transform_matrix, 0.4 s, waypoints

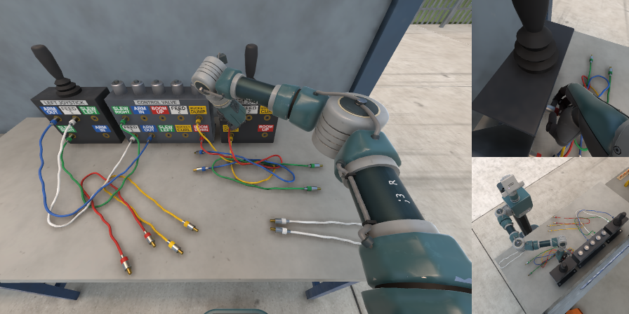R 671 27 116, 40 34 -85, -1 -93 -38, 0, tips 14 40 103, 18 64 107, 6 45 63, -10 43 56, -22 42 51. Base. Head 0 47. Camera 128 -3 512, 68 0 -73, 0 -100 0
matrix: 0.917 -0.006 0.400 0.671 -0.155 -0.927 0.342 0.027 0.368 -0.375 -0.851 0.116; gripper: 0.000; thumb: 0.014 0.040 0.103; index: 0.018 0.064 0.107; middle: 0.006 0.045 0.063; ring: -0.010 0.043 0.056; little: -0.022 0.042 0.051
base: 0.000 0.000 0.000
head: 0.000 0.821

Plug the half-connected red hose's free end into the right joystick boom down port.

matrix: 0.915 0.004 0.403 0.675 -0.148 -0.926 0.347 0.028 0.375 -0.377 -0.847 0.117; thumb: 0.022 0.062 0.087; index: 0.024 0.037 0.089; middle: 0.006 0.044 0.064
